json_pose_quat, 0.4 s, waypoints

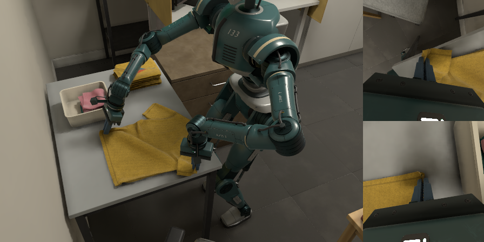R 617 -62 25, 42 0 -91, 3 -100 1, 4. L 349 269 38, -1 0 -100, 80 -61 0, 3. Base. Camera 694 967 988, -28 -68 -68, -92 38 0
{"right": {"position": [0.617, -0.062, 0.025], "rotation": [0.002, 0.977, 0.016, 0.215], "gripper": 0.004}, "left": {"position": [0.349, 0.269, 0.038], "rotation": [0.001, 0.896, 0.444, -0.003], "gripper": 0.003}, "base": [0.000, 0.000, 0.000]}

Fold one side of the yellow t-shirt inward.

{"right": {"position": [0.610, -0.067, 0.023], "rotation": [0.006, 0.977, 0.006, 0.214], "gripper": 0.001}, "left": {"position": [0.348, 0.271, 0.038], "rotation": [0.000, 0.896, 0.444, -0.004]}}
